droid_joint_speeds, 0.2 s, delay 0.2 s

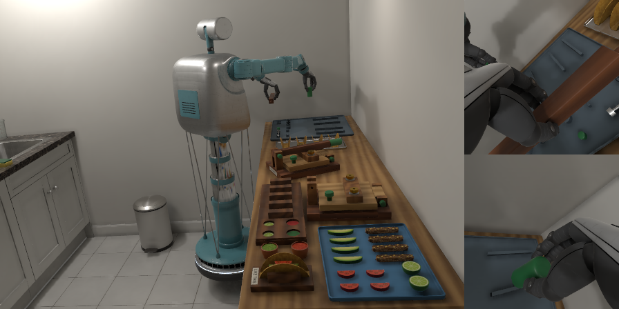R joints 89 6 -91 36 -114 56 -139, 698 -120 243, 0 0 -100, 100 -5 0, 26, tips 15 26 124, 24 66 125, 6 66 125. L joints 56 19 -55 102 47 -79 15, 472 1 224, 1 0 -100, -66 75 0, 22, tips 15 -28 124, 24 -65 125, 6 -65 125. Torso joints 438. Base. Camera -1403 -1821 734, 60 73 -31, 74 -66 -11

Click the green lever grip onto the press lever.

[0.25, 0.63, -0.05, 1.36, -0.11, 0.40, 0.55, 0.89, 0.000, 0.000, 0.000, 0.000, 0.000, 0.000, 0.000, 0.000, 0.000, -0.34, -0.07, 0.37, -0.28, 0.32, 0.52, 0.13, 0.92, 0.000, 0.000, 0.000, 0.000, 0.000, 0.000, 0.000, 0.000, 0.000, 0.000, 0.000, 0.000, 0.00]
